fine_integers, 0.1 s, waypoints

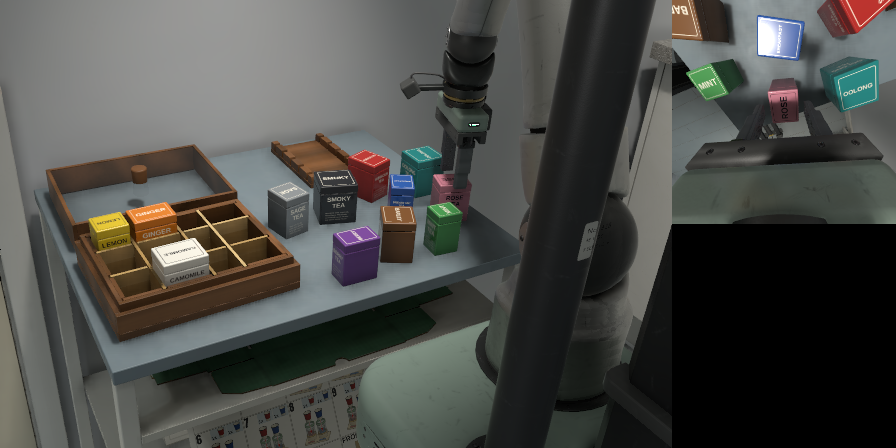R 452 -169 83, 0 0 -100, 95 -31 0, 56. Base. Camera -416 553 620, 75 -44 -50, -48 -88 4
45222,-16883,8329,-25416,-18454,1,5617,0,0,0

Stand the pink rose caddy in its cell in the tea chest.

45260,-16919,7472,-25424,-18456,-2,5617,-1,66,0
